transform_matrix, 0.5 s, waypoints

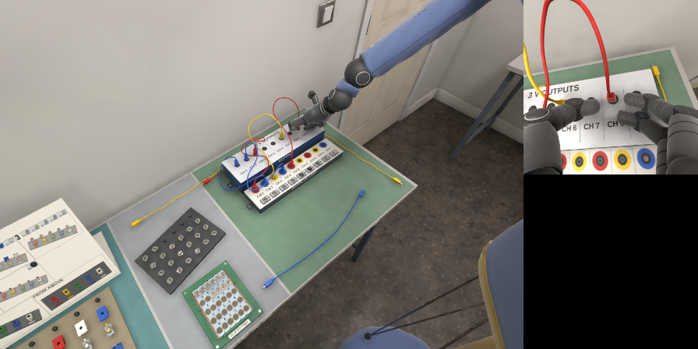R 549 -774 99, 49 -31 -82, -75 -64 -20, 29, tips 0 -27 160, 15 28 161, -15 20 159. Base. Camera 494 119 921, 15 -60 -79, -98 -20 -4
matrix: 0.457 -0.745 0.486 0.549 -0.704 -0.637 -0.314 -0.774 0.544 -0.199 -0.815 0.099; gripper: 0.029; thumb: 0.000 -0.027 0.160; index: 0.015 0.028 0.161; middle: -0.015 0.020 0.159
base: 0.000 0.000 0.000

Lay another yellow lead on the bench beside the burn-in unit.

matrix: 0.298 -0.834 0.464 0.582 -0.857 -0.448 -0.255 -0.697 0.420 -0.321 -0.849 0.169; gripper: 0.033; thumb: 0.000 -0.028 0.159; index: 0.015 0.027 0.160; middle: -0.015 0.026 0.160
base: 0.000 0.000 0.002
